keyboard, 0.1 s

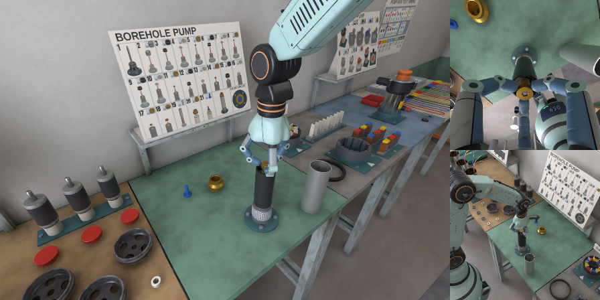R 95 342 439, 1 100 0, 89 -1 -46, 27, tips 0 -22 132, 18 10 133, -19 9 133. Base. Camera 1336, -2 55 84, 100 3 0

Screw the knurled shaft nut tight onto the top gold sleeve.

> d1 q11 index 1 1 0
